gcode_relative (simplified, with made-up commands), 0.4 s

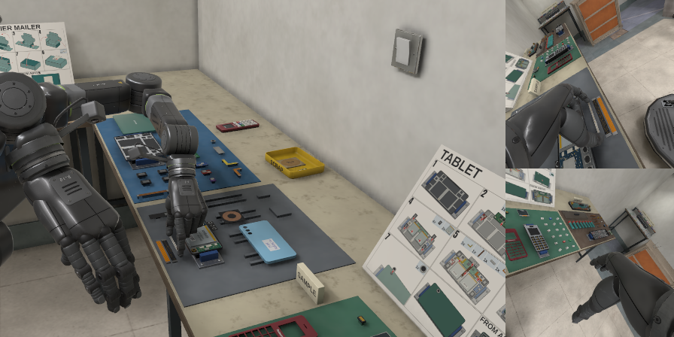R 431 -325 253, 0 0 -100, 88 -48 0, 96, tips 15 -12 123, 21 106 124, 4 106 125, -13 107 122, -28 104 102. L 408 115 23, -15 -9 -98, -51 86 0, 47, tips 15 -5 124, 15 -91 125, 6 -44 65, -9 -41 58, -21 -40 53. Base. Camera 675 -837 647, -10 90 -42, 99 11 2

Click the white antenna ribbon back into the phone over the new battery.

T2 G91 G1 X-0.5 Y-0.3 Z6.2 A0.0 B0.0 C0.0 S32.4
T2 M100 (middle) 0.0 -0.5 -1.5
T2 M100 (ring) -0.7 -2.9 -2.8
T2 M100 (little) -0.6 -1.5 -2.1
